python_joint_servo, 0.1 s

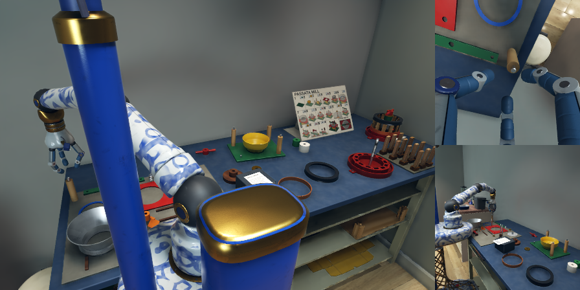R joints -26 58 15 46 -13 77 -43, 597 327 161, 1 0 -100, 18 98 0, 42, tips 0 -29 146, 25 15 147, -25 14 146. Torso joints 590. Base. Camera -385 144 686, 81 -35 -47, -39 -92 0
arm.servo_j([-0.451, 1.012, 0.254, 0.800, -0.224, 1.342, -0.747])
arm.gripper.move(0.042)
arm.move_thumb(0.000, -0.029, 0.146)
arm.move_index(0.025, 0.015, 0.147)
arm.move_middle(-0.025, 0.014, 0.146)
torso.move(0.590)
base.move(0.000, 0.000, 0.000)

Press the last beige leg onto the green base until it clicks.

arm.servo_j([-0.464, 1.040, 0.252, 0.818, -0.225, 1.301, -0.732])
arm.move_thumb(0.000, -0.028, 0.146)
arm.move_middle(-0.026, 0.015, 0.146)
